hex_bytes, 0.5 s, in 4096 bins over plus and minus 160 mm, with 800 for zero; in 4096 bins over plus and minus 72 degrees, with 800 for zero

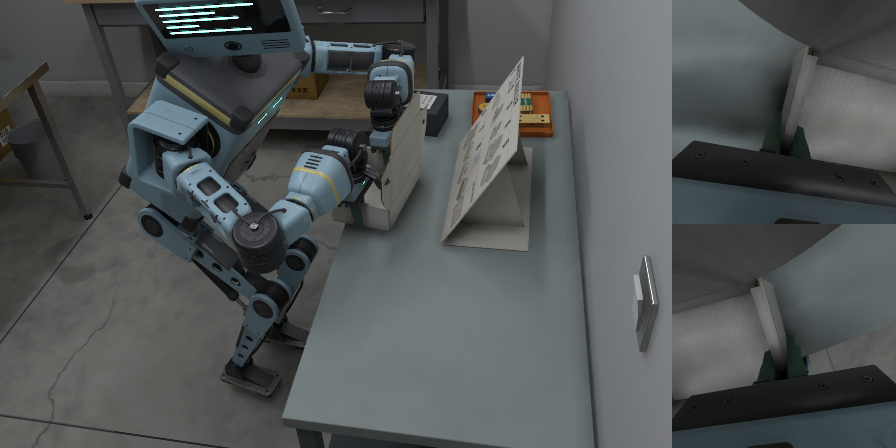R -46 1004 1263, 6 100 -2, -41 1 -91, 9. L 39 1004 1472, 5 100 -2, -40 0 -92, 9. Base. Camera 1832, -6 62 78, 99 10 0

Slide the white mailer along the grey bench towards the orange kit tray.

800800800800800800FFD800800800800800800FF487FB407D9
